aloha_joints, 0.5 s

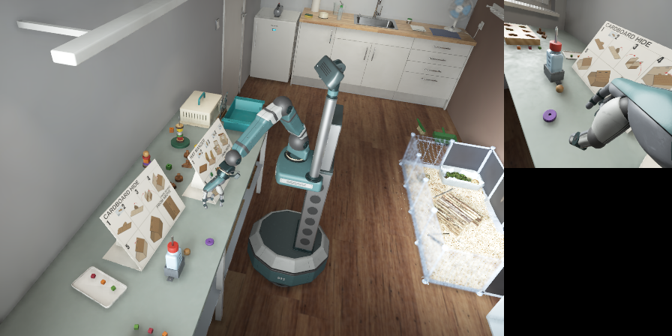R joints -59 29 95 14 35, 373 577 922, -21 33 -92, 86 52 0, 36, tips 15 12 125, 15 81 126, 6 43 74. Torso joints 514. Base. Camera -3 1747 2074, 14 -79 -60, -97 -23 8
[-1.025, 0.506, 1.659, 0.236, 0.618, 0.37, 0.015, 0.012, 0.125, 0.015, 0.081, 0.126, 0.006, 0.043, 0.074, 0.514, 0.000, 0.000, 0.000]

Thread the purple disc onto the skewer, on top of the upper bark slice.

[-1.105, 0.720, 1.514, 0.164, 0.617, 0.37, 0.015, 0.011, 0.125, 0.015, 0.081, 0.126, 0.006, 0.043, 0.074, 0.514, 0.000, 0.000, 0.000]
